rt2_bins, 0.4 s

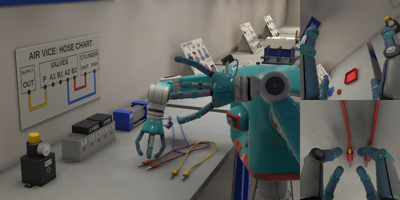R 430 -76 39, 17 17 -97, -3 99 16, 40, tips 0 -27 123, 26 0 123, 0 26 123, -26 0 123. L 356 420 385, 97 -25 -7, -25 -97 -4, 126, tips 0 73 123, 73 0 123, 0 -73 123, -73 0 123. Base. Camera 433 1466 623, 0 -97 -24, -100 1 0

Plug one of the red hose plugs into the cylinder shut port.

0 129 130 107 128 128 129 174 128 128 128 128 128 128 128 128 128 128 128 128 128 128 128 128 128 128 0 128 128 128 128 128 128 128 128 128 128 128 128 128 128 128
